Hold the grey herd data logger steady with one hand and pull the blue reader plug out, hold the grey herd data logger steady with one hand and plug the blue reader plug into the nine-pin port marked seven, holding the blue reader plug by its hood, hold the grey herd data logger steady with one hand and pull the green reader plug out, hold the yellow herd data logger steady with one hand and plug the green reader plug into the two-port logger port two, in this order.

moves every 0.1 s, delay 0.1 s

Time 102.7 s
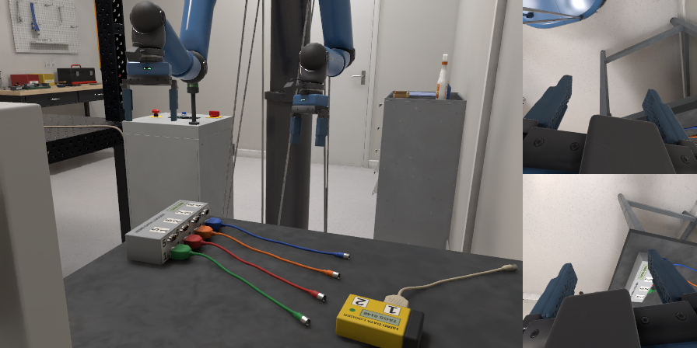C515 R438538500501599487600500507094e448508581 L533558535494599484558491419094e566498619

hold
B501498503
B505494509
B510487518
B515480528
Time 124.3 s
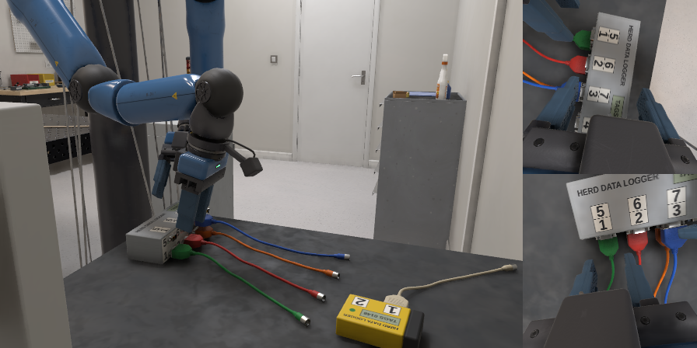C515 R472575423475597508529500596038e420518464 L461570447484582445404500529077e464543555

R493526502 L496516487
R496522501 L497514492
R497517501 L499510496
R498509501 L500506499
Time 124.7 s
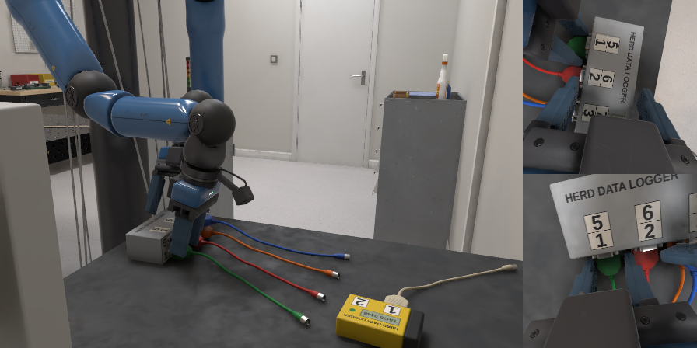C515 R469585423475597508529500596038e419520465 L460576442484582445404500529077e464543552

hold
R500500500
R500500500500500500462 L500500500500500500460
L500500500500500500460
L500500500500500500460
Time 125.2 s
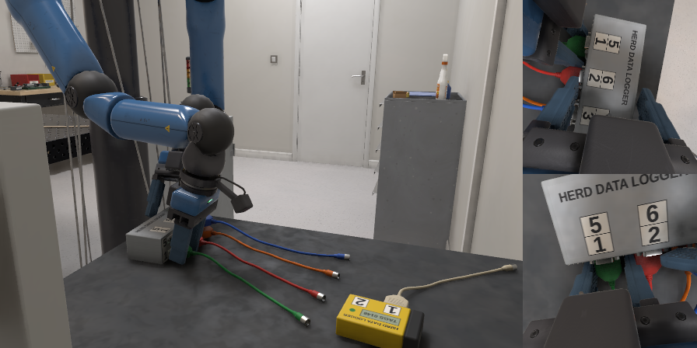C515 R469587423476597508529500596038e418520465 L460577442484582445404500529077e464543552

L500499500500500500460
L500499500500500500490
L500499500500500500490
L500499500500500500490
hold
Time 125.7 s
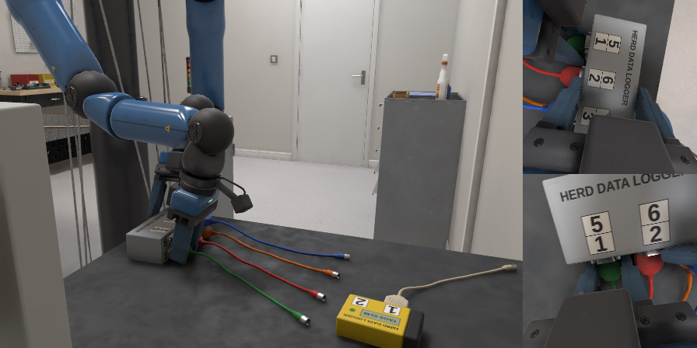C515 R469587423475597508529500596030e418520465 L460577442484582445404500529069e464543552

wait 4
L500504500
L499507500
R501500501 L499509500500501500500
R503500500 L498509500500502500500
R505499500 L497509500
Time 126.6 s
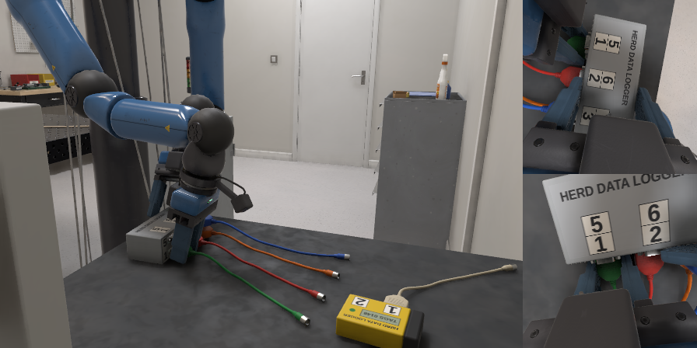C515 R469587423475597507529500596030e419519464 L460577442484582445404500529069e464543552

R507499499501501500500 L497509501500503500500
R509499499
R511499498 L497509500
R514498497 L498509500501501500500
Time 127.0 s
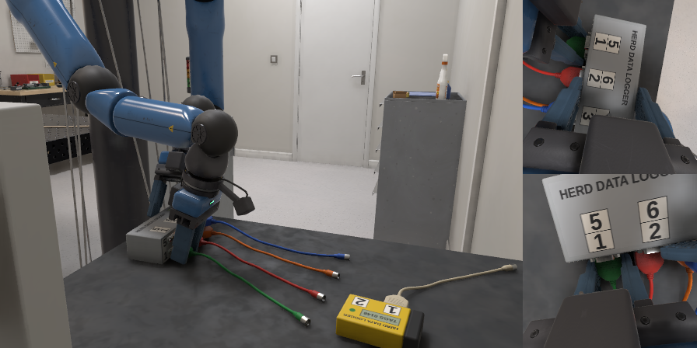C515 R470587423474596508530500596030e421517463 L460577442483582445404500529069e464543552

R514498497 L499509500501500500500
R507499497 L500509500
hold
hold
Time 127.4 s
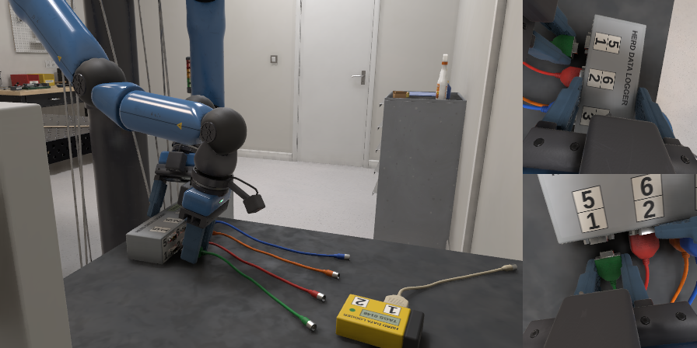C515 R474586422475597508530500595030e424514462 L460577442483582444404500529069e464543552

hold
hold
hold
hold
R501501497
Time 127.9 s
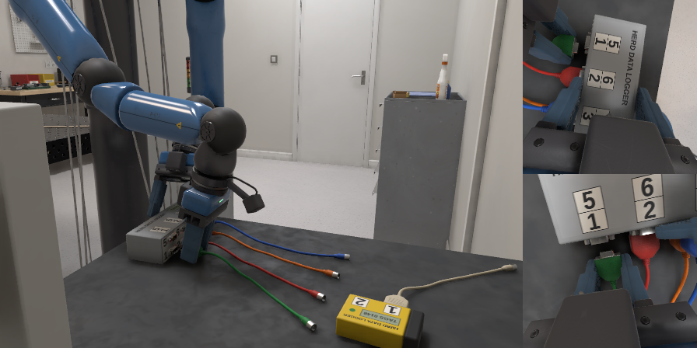C515 R473586422475597508530500595030e424514462 L460577442483582444404500529069e464543552

hold
R501501498
hold
hold
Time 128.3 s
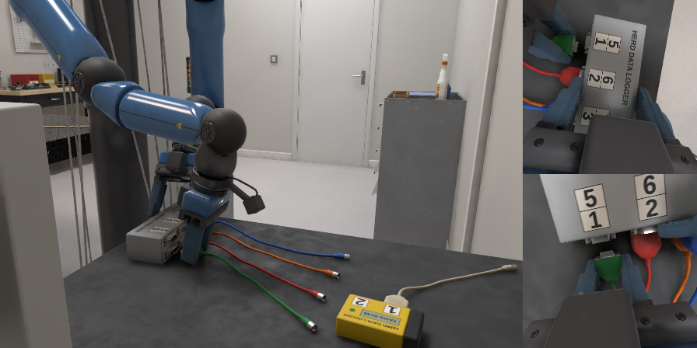C515 R474587422475597508530500595030e424513461 L460577442483582444404500529069e464543552

R504490498 L500505501501500500510
R508479497 L501502502500500500508
R510472497 L501501502
R509472498
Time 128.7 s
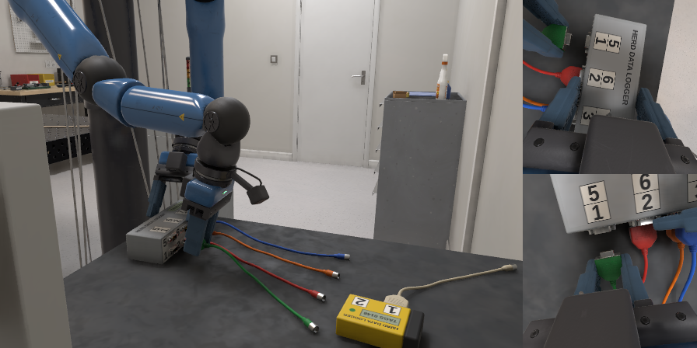C515 R476579420475597508530499595030e425512461 L460578442483582445404500529079e464543553

R508476499
R506482499
R503490499 L501500501
hold
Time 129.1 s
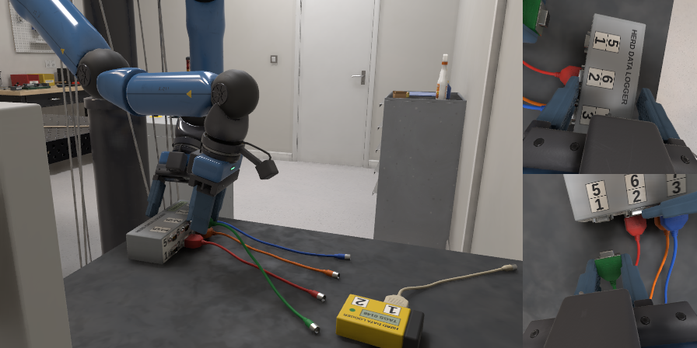C515 R479571420475597508530500595030e427509460 L460577442483581444404500529077e464543553

hold
hold
hold
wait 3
R500500502
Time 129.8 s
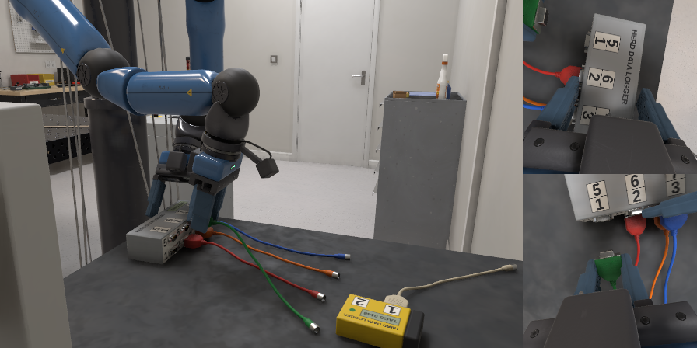C515 R479571420475597508530499595030e427509460 L460577442483581444404500529077e464543553

hold
hold
hold
R506485498497500494500 L502492505
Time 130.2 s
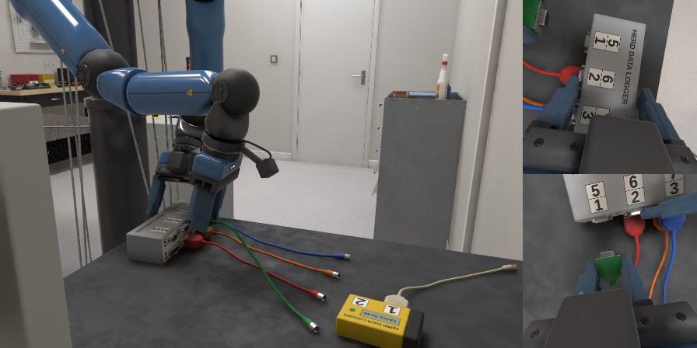C515 R479571420475597508530499595030e427510460 L460577442483581444404500529077e464543553

R512470496494499489500 L504482508
R515459496492499485500 L511476509500501497500
R518452495491500482500 L519477509501502493495
R519449494490500480500 L529481506501503490500
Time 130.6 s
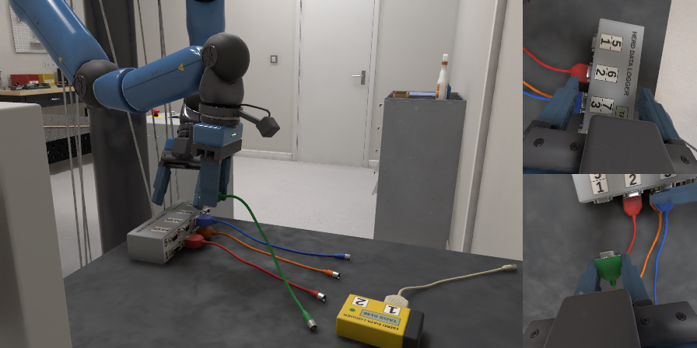C515 R485554418497600496529504595030e423516464 L465569445486582445405504530077e464543554

R519448493490499480500 L537485503501505488500
R519448493490499481500 L540487502502506487500
R517448493489497481500 L540487502502505486500
R508452495486489484500 L540487502502505486500
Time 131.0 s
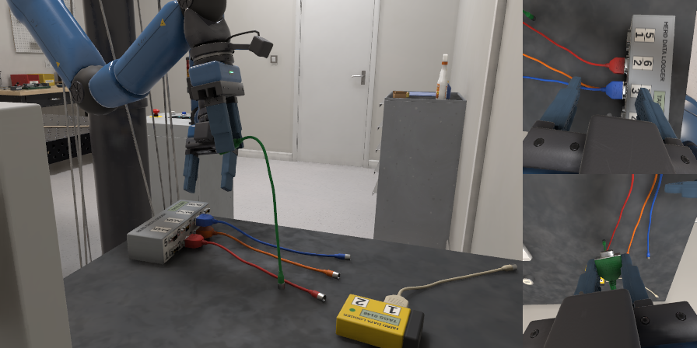C515 R493532415526595480529512595030e421518465 L482562446498585447410521538072e465543549

R495459497484481489500 L539487502502506487500
R484472498483476496500 L539487502503506487500
R478484499482475501500 L539487500503506486500
R474493500482475505500 L539488496503506486500
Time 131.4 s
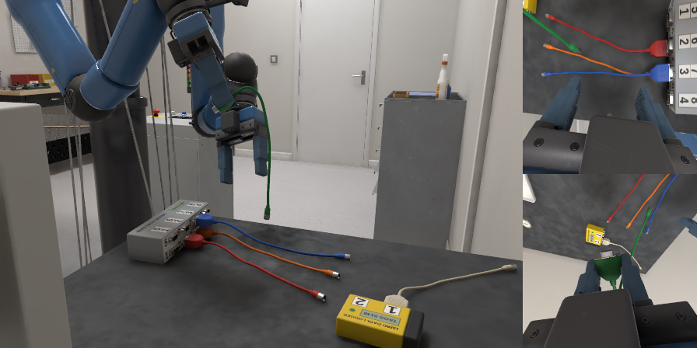C515 R488518414542585469499535594030e415523467 L499557447510586449420537547072e467543542

R473497501483474508500 L539489492503507487500
R472499502483474510500 L537490485503508487500
R472500502483475510500 L534493480502509487500
R472501502483475510500 L529496474502510488500
